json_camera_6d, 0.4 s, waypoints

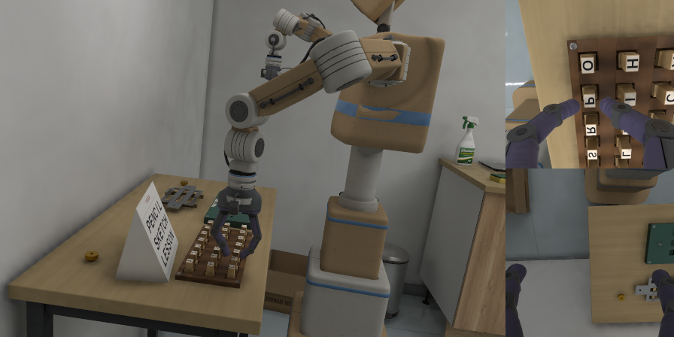R 58 -228 1573, -11 97 23, -16 21 -96, 126, tips 0 -74 146, 0 74 147. L -38 179 928, -10 97 23, -99 -12 7, 20, tips 0 18 146, 0 -18 146. Base. Camera 443, 11 -97 -23
{"right": {"position": [0.058, -0.228, 1.573], "rotation": [0.981, 0.140, -0.133, -0.161, 0.211, -0.964], "gripper": 0.126, "thumb": [0.000, -0.074, 0.146], "index": [0.000, 0.074, 0.147]}, "left": {"position": [-0.038, 0.179, 0.928], "rotation": [-0.092, 0.222, -0.971, -0.991, -0.117, 0.067], "gripper": 0.020, "thumb": [0.000, 0.018, 0.146], "index": [0.000, -0.018, 0.146]}, "base": [0.000, 0.000, 0.000]}

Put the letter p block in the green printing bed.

{"right": {"position": [0.058, -0.228, 1.573], "rotation": [0.981, 0.140, -0.133, -0.161, 0.212, -0.964], "gripper": 0.126, "thumb": [0.000, -0.074, 0.146], "index": [0.000, 0.074, 0.147]}, "left": {"position": [-0.040, 0.195, 0.932], "rotation": [-0.092, 0.223, -0.971, -0.990, -0.123, 0.066], "gripper": 0.020, "thumb": [0.000, 0.019, 0.146], "index": [0.000, -0.018, 0.147]}, "base": [0.000, 0.000, 0.000]}
